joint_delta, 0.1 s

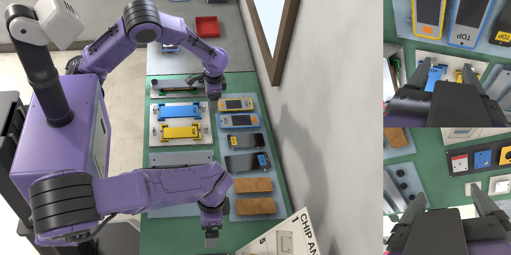R joints 167 23 15 125 -16 -61 50, 405 -216 1001, 0 1 -100, -2 -100 -1, 94. L joints 142 -11 -19 107 43 -49 -21, 485 318 908, 0 0 -100, -2 -100 0, 66. Torso joints 724. Base. Camera 325 -635 1879, 6 65 -76, 100 -9 0

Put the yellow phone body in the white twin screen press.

R497499502497501499500500 L440542477390495431536512 B500500500
